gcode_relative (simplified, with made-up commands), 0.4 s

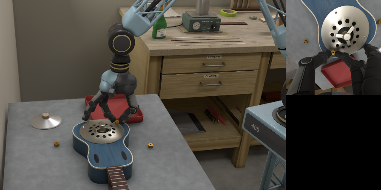R 536 -323 86, 0 0 -100, 76 -65 0, 9, tips 0 -18 175, 30 100 174, 0 14 178, -30 101 174. Camera 1017 730 780, -42 -78 -46, -89 45 7

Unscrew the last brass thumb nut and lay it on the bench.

G91 G1 X-0.4 Y0.3 Z1.4 A-0.1 B0.0 C-0.3 S10.8
M100 (thumb) 0.0 -3.2 0.6
M100 (middle) 0.0 7.1 2.1
